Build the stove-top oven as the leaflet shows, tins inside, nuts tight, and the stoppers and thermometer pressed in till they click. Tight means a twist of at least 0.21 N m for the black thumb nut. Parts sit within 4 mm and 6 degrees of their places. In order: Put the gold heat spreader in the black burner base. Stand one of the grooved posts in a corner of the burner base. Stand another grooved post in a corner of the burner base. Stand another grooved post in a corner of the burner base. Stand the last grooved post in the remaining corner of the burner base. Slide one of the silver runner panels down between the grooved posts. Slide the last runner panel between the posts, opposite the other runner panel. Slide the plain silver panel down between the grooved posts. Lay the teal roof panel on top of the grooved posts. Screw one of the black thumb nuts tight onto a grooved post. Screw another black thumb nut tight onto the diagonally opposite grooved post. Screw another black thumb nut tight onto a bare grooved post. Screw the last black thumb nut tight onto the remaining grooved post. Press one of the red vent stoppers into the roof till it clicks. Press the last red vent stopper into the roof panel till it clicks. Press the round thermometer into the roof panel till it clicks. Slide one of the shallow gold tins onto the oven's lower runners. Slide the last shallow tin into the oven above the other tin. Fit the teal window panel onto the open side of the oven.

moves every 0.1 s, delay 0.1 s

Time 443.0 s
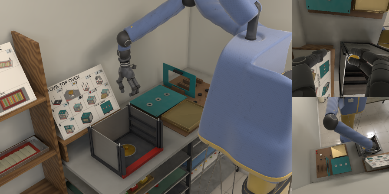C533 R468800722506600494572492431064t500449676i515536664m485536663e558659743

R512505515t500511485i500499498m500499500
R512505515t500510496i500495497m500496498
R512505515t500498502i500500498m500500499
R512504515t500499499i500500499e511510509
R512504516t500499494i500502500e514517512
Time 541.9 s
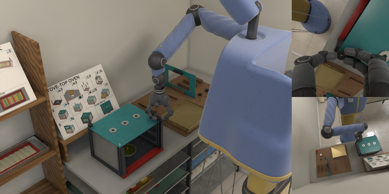C533 R512811669501600499404501528017t500480658i515520661m485519661e568691753

Rt500495500i500504500m500505500e493475495
Rt500497500m500503499
Ri500501499e493475496
hold
hold
hold
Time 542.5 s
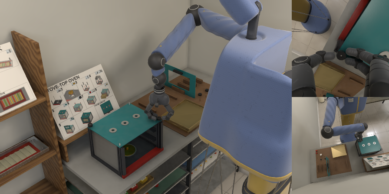C533 R512811669501600499404501527027t500475658i515524660m485524660e568691753

R500498498
R500497499500489500500e494471496
R500497499500473500500
R499496499500460500500
R500498499500454500500e501491500
R500498501500452500500
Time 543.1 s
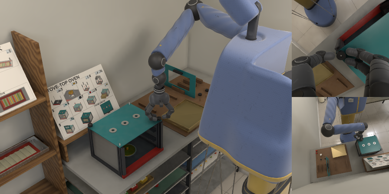C533 R512811668501600499401501486027t500475658i515524660m485524660e566682751

R500499501500451500500e500490499
R500499500500450500500
R499499499500450500500e499489499
R499499499500451500500
R498498499500451500500
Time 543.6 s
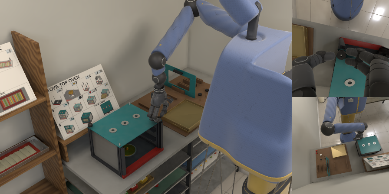C533 R512811669501600499449500414027t500475658i515524660m485524660e565676750

R500499498500451500500e499490498
R499499498500450500500
R499499498500450500500e498489498
R499498499500451500500
R499499498500451500500e498489498
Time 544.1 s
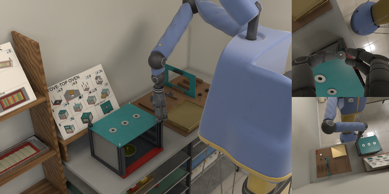C533 R512810669501600499535499407027t500475658i515524660m485524660e563671748

R499499498500451500500
R499498498500450500500e497488496
R500499497500450500500
R500499497500450500500e497488496
R500499498499450500500
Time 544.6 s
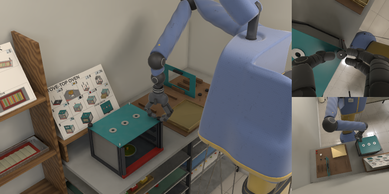C533 R511811669501600499595499470027t500475658i515524660m485524660e560665745

R500499498500449500500e497487496
R500499497500449501500
R500498497500449500500e495487493
R500499497500449500500
R501499498500448500500e496487494
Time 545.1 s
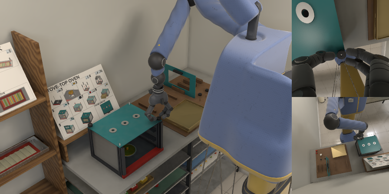C533 R511810668501600499582499557027t500475658i515524660m485524660e557658741

R501498498499448500500
R501498498500448500500e496486493
R501499498500449500500
R501499498500449500500e495488492
R501500498500450500500
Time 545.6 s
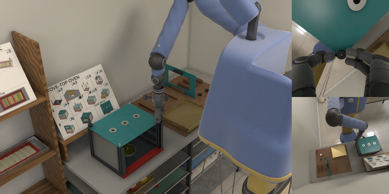C533 R512810668501600500502500600027t500475658i515524660m485524660e553651737

R501501499500452500500e500497500
R501501500500456500500e506509508
R501500500500466500500
R501500499500482500500
R500499498500494500500
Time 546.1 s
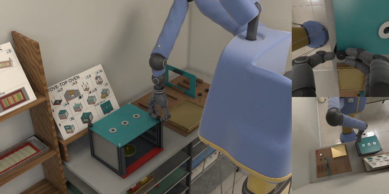C533 R512811669501600500434501575027t500475658i515524660m485524660e553650736

hold
hold
Rt500506500i500495500m500495500
R501499498
Ri500495500
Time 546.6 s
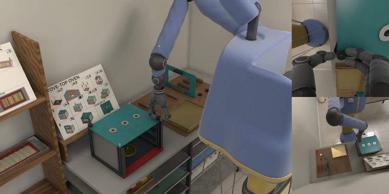C533 R512811668501600500432501574022t500477658i515522660m485522660e553650736

Rt500503500i500495500m500501500
Rt500502498i500496498m500496498
Rt500508494i500491495m500490495
R500499498500506500500t500511493i500489494m500488495
R500499498500519500500t500512493i500488493m500488494
R500499498500533500500t500513493i500487493m500486494
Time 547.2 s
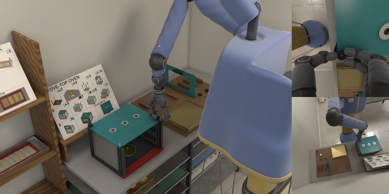C533 R512811668501600500437501578016t500481657i515519660m485520660e553650736

R500499498500544500500t500515491i500485492m500485493
R499499498500550500500e506513509
R499499498500551500500
R499499498500551500500i500485491
R500499498500552500500e507515508
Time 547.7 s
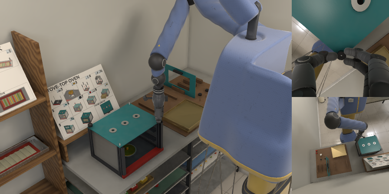C533 R512811668501600499514501599016t500481657i515519660m485520660e555656740

R500499498500552500500
R500499498500552500500
R500499499500552500500
R500499499501552499500e506513508
R500499498501551499500
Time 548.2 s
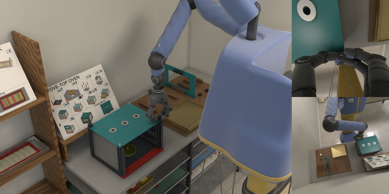C533 R511811669501600498588500547016t500481657i515519660m485520660e559664745

R500499498501551500500e506512507
R501499499500551500500
R501499499500550500500e508512507
R501499499500549500500
R501499498501549500500
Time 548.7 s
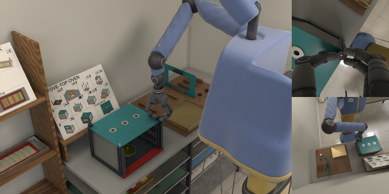C533 R511811669500600498591499459016t500481657i515519660m485520660e562670748

R501498498501550499500e505513505
R501498498500550499500
R501498498500549500500e507512505
R501498498500549500500
R501498498501550500500t500513492i500487492m500487493e505509505
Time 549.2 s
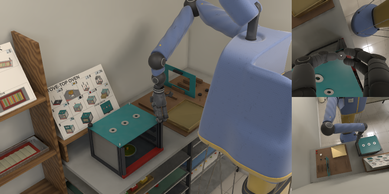C533 R512811670500600499526499403015t500481657i515518660m485519660e565676750

R501498498501550500500t500515491i500486491m500485492
R500499498500550500500e504511502
R500499498500550500500
R500499498500550500500
R500499498500548500500e504511502
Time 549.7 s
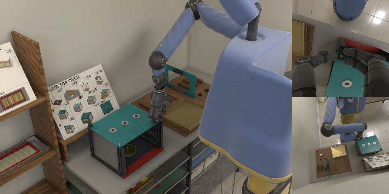C533 R513811669500600499441500419015t500481657i515517660m485520660e566681752

R499499498500543500500
R498499498500532500500
R498499500500517500500t500514492i500490493m500482490
hold
Rt500515491i500494496
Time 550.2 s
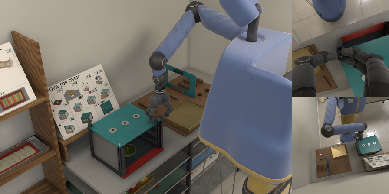C533 R513811668500600500408500461013t500481657i515512657m485522660e567685752

Rt500518491i500491496m500479490
R499499500500511500500
R499499500500529500500
R499500500500535500500t500517490i500493497m500478489
R499500500500522500500t500514491i500499500m500480490
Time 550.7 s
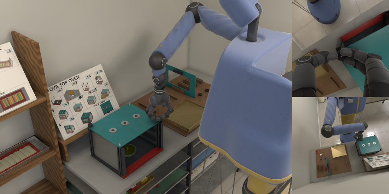C533 R513811668500600500401500485010t500482658i515507655m485523662e567687752

Rt500512492i500503502m500481490
Rt500511494i500505503m500482491
Rt500510495i500506504m500483491
Rt500506497i500503502m500490495
Rt500501500i500501500m500499500
Rt500498500m500501500
Rt500497500i500503500m500503500
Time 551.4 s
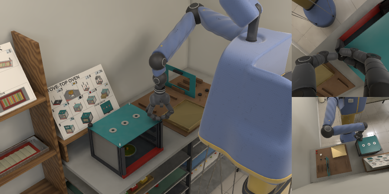C533 R513811668500600500400500496010t500482658i515506656m485523662e568688753

Rt500496500i500505500m500504500
Rt500493500i500514502m500507499
Rt500486502i500524505m500508499
Rt500491502i500528506m500504499
Rt500495501i500524505m500500499
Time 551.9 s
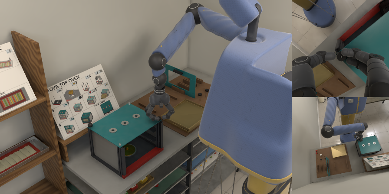C533 R513811668500600499400500497026t500474658i515515655m485530661e568688753

Rt500500499i500506502
Ri500497500
Ri500494500
hold
hold
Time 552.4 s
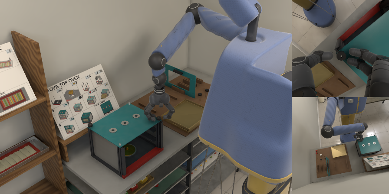C533 R513811669500600500400500497039t500469658i515531660m485530661e568688753

R500494499e499487498
R500482499e498465497
R503469504500498500500e507457501
R509458515500495500500e525460509
R518465530500490499500e544471519
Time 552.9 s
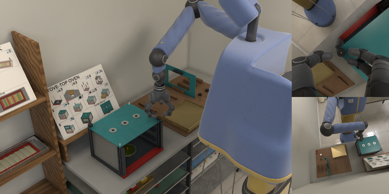C533 R513804670500600500400500496038t500469658i515530660m485530661e568676752

R527480547500485499500e559484525
R533495558500482500500e569495527
R534504561500481500500e572500525
R533504560500480500500e571501520
R533504559501480499500e568503516
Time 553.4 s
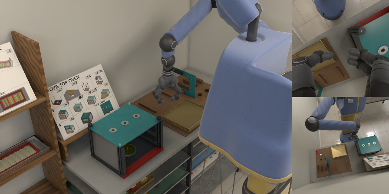C533 R526796694500600499405500470038t500469658i515530660m485530661e597668763

R534504558501481499500e569503513
R533504558501481500500e566503508
R534503560501480500500e565503505
R534503560501480500500e562505502
R534504560501480500500e560511500
